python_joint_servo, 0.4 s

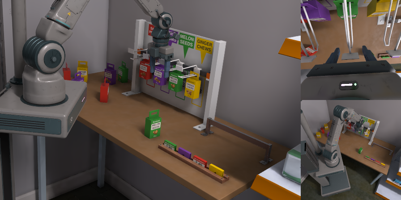R joints -46 29 -10 105 8 43 -15, 458 314 214, 4 4 -100, 73 -69 0, 72. Torso joints 565. Base. Camera 458 -1290 707, -2 93 -36, 100 5 8
arm.servo_j([-0.806, 0.505, -0.182, 1.835, 0.137, 0.756, -0.264])
arm.gripper.move(0.072)
torso.move(0.565)
base.move(0.000, 0.000, 0.000)

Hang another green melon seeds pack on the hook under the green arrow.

arm.servo_j([-0.724, 0.434, -0.133, 1.978, 0.102, 0.689, -0.483])
